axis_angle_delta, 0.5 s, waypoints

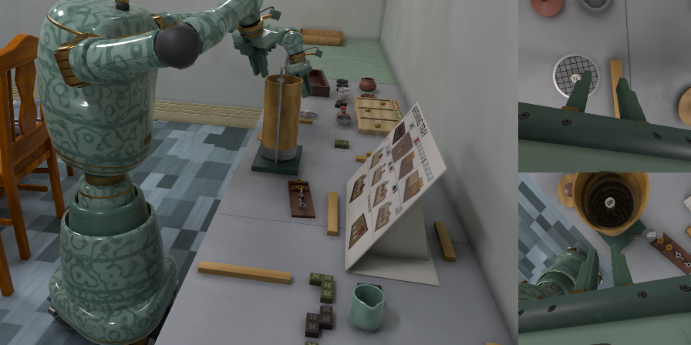R 508 -20 297, 19 33 -92, 86 -51 -1, 18. L 631 454 109, 36 -13 -92, -32 -95 1, 36. Base. Camera 674 -1311 618, -11 89 -44, 99 14 4

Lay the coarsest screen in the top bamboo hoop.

right position: 3.3 -9.7 -7.2; rotation: -0.05 -0.03 -1.00 2.3
left position: 0.7 4.9 -3.5; rotation: 0.08 -0.30 0.95 0.7
base: 0.0 0.0 0.0
